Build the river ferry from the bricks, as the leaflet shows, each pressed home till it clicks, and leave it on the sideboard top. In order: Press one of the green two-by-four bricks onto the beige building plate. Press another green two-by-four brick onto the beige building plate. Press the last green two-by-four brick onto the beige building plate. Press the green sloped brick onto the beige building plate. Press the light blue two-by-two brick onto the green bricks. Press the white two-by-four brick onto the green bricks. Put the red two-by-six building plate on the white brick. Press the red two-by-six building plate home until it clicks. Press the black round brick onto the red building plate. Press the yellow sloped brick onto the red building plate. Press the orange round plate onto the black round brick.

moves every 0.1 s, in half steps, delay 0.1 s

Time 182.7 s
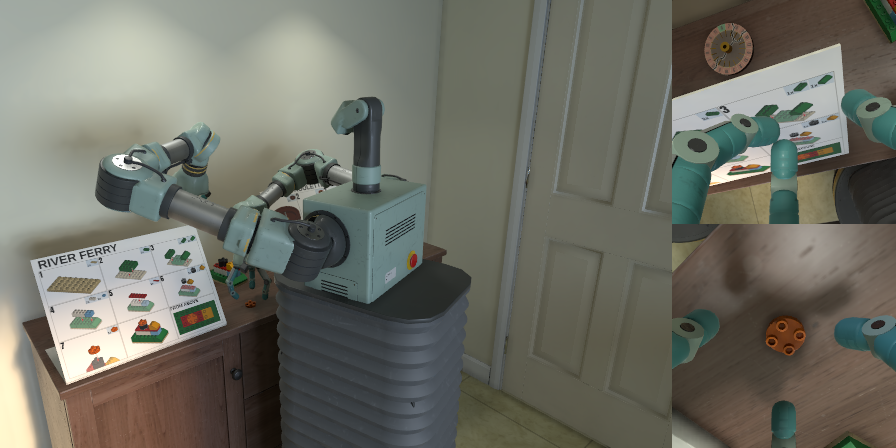C518 R436666599500600500412500547069t500449647i534520642m467519641e482579643 L398597575465587536561492579031t500548647i510494646m491495647e400554487

Rt500512493i496498494m504498494
Rt500512490i497499496
Rt500511489i500500499m501500499
Rt500509497i493496496m507496497
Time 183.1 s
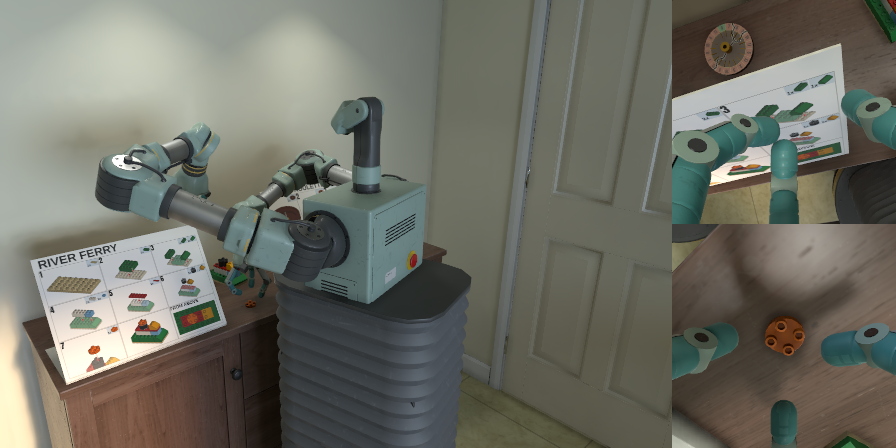C518 R436666599500600500412500547051t500464639i528516634m472516633e482579643 L398597575465587536561492579031t500548647i510494646m491495647e400554487

Rt500497502i500500499m501500499
Rt500499500m500500499
Rt500500495
hold
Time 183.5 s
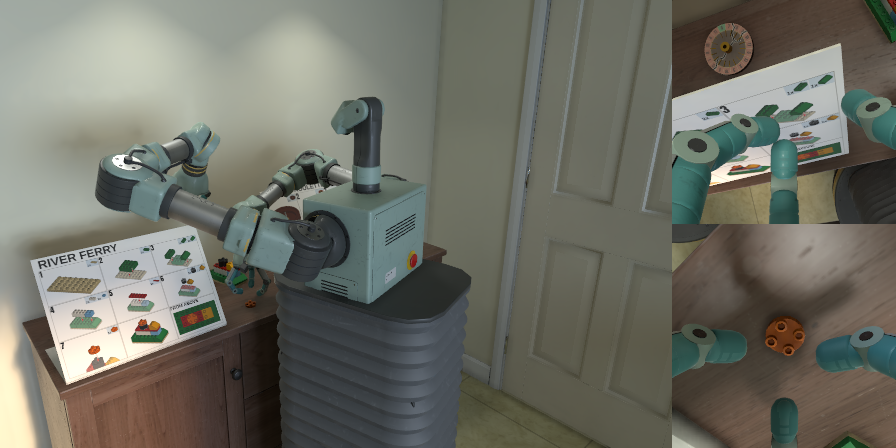C518 R436666599500600500412500547047t500466637i527516632m474515632e482579643 L398597575465587536561492579031t500548647i510494646m491495647e400554487

R503500500
R503512500
R500528500
R500542500
R501548499
